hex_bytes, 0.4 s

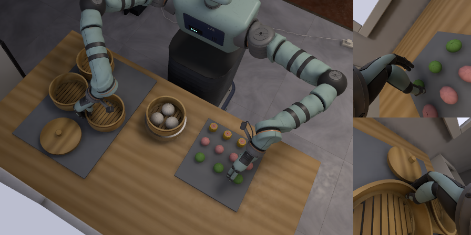R -273 1075 529, 0 100 0, -97 0 -26, 0, tips 13 33 104, 18 44 104, 3 43 105. L 281 1043 318, 0 100 0, 61 0 79, 58, tips 12 -4 105, 18 -74 106, 3 -75 105. Base. Camera 1916, 6 89 44, 100 -7 0

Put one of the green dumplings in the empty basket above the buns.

800800800800800800FFF8008008008008008008008008006BB7C98B27FA7FD7AF479800800800800800800800800800800800800
